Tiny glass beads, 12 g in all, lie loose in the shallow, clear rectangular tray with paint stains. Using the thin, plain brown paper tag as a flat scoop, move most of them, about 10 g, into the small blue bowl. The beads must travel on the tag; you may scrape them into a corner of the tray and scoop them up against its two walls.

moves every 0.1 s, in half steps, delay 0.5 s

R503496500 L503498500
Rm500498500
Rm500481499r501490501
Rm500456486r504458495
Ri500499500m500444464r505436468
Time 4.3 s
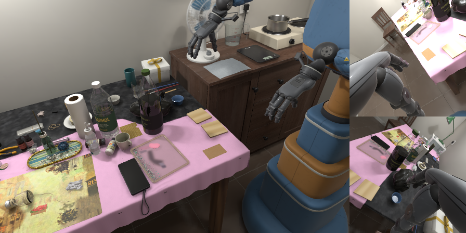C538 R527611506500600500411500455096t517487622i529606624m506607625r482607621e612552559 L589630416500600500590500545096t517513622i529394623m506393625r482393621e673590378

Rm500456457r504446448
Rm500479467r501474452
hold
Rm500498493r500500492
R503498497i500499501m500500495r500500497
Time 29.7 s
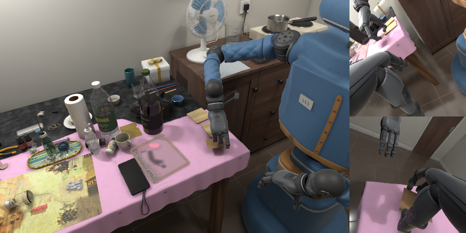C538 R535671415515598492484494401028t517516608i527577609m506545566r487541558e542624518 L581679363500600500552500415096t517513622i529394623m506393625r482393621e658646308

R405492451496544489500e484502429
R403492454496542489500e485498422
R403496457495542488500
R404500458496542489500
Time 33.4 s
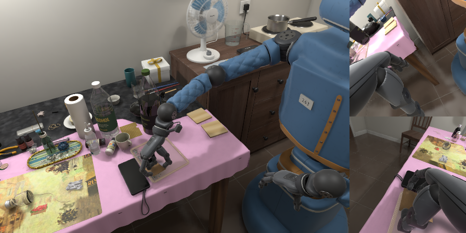C538 R474673385523591465411505454028t517517608i527577609m506545566r487541558e536624473 L581679363500600500552500415096t517513622i529394623m506393625r482393621e658646308

R501500511503494503500
R499502520509488505500
R498506524515484510500
R499506523515484513500
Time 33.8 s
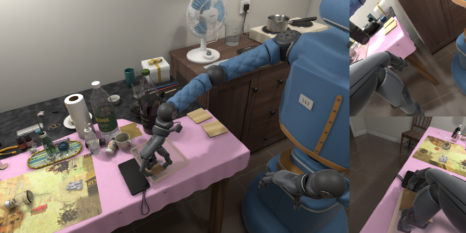C538 R474673385523591465411505454028t517517608i527577609m506545566r487541558e536624473 L581679363500600500552500415096t517513622i529394623m506393625r482393621e658646308

R500502516509490511500
R502498507
hold
hold
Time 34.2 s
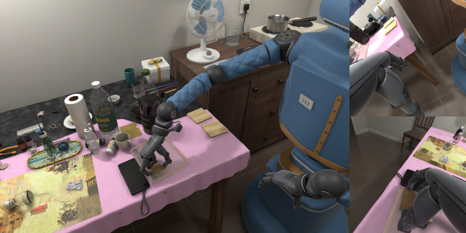C538 R474674388522593471414505449028t517517608i527577609m506545566r487541558e535623473 L581679363500600500552500415096t517513622i529394623m506393625r482393621e658646308

hold
hold
hold
hold
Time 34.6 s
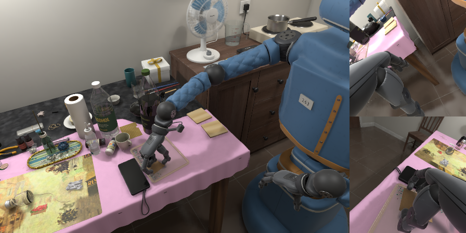C538 R473675390518596478417503444028t517517608i527577609m506545566r487541558e535623474 L581679363500600500552500415096t517513622i529394623m506393625r482393621e658646308

hold
hold
hold
hold
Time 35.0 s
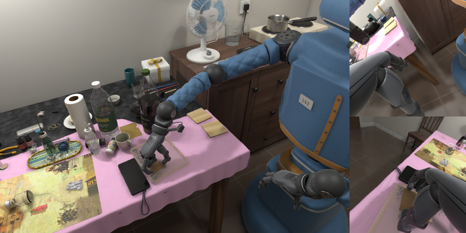C538 R473675390518596478417503445028t517517608i527577609m506545566r487541558e535623474 L581679363500600500552500415096t517513622i529394623m506393625r482393621e658646308

hold
hold
hold
hold
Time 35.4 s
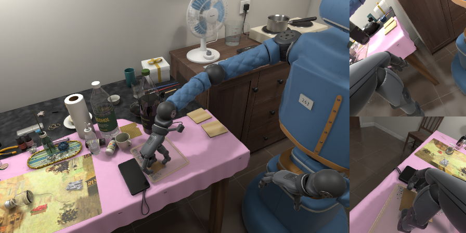C538 R473675390518596478417503445028t517517608i527577609m506545566r487541558e535623474 L581679363500600500552500415096t517513622i529394623m506393625r482393621e658646308

hold
hold
hold
hold
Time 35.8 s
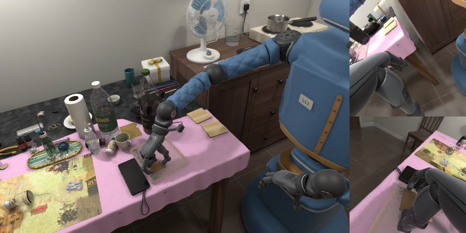C538 R473675390518596478417503445028t517517608i527577609m506545566r487541558e535623474 L581679363500600500552500415096t517513622i529394623m506393625r482393621e658646308

hold
hold
hold
hold
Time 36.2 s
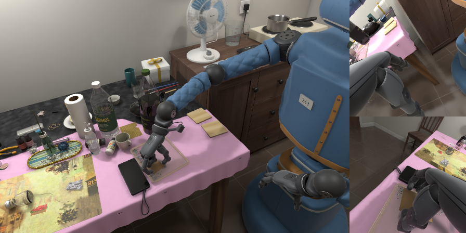C538 R473675390518596478417503445028t517517608i527577609m506545566r487541558e535623474 L581679363500600500552500415096t517513622i529394623m506393625r482393621e658646308

hold
hold
hold
hold
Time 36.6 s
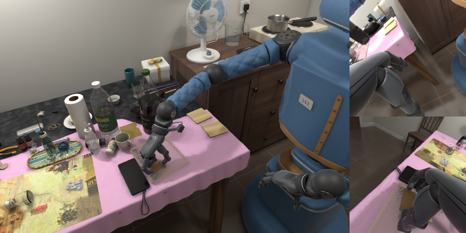C538 R473675390518596478417503445028t517517608i527577609m506545566r487541558e535623474 L581679363500600500552500415096t517513622i529394623m506393625r482393621e658646308

hold
hold
hold
hold
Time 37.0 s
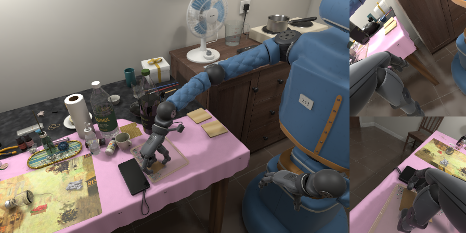C538 R473675390518596478417503445028t517517608i527577609m506545566r487541558e535623474 L581679363500600500552500415096t517513622i529394623m506393625r482393621e658646308

hold
hold
hold
hold
